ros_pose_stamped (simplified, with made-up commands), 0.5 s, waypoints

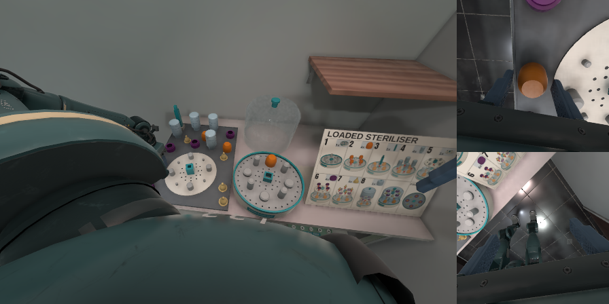R 404 -213 357, 0 0 -100, 0 -100 0, 110. L 243 555 41, -1 0 -100, 33 -94 0, 60. Base. Head 36 49. Camera 92 46 596, 53 39 -75, 59 -80 0
right_pose: {position: {x: 0.4041, y: -0.2134, z: 0.3574}, orientation: {x: -1.000, y: 0.000, z: 0.000, w: 0.000}}
right_gripper: {position: 0.1100}
left_pose: {position: {x: 0.2431, y: 0.5547, z: 0.0412}, orientation: {x: 0.986, y: 0.168, z: -0.007, w: 0.001}}
left_gripper: {position: 0.0601}
base: {forward: 0.0000, left: 0.0000, turn_left: 0.000}
head: {pan: 0.636, tilt: 0.850}

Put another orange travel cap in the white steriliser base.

left_pose: {position: {x: 0.2431, y: 0.5547, z: 0.0416}, orientation: {x: 0.986, y: 0.168, z: -0.007, w: 0.001}}
left_gripper: {position: 0.0411}
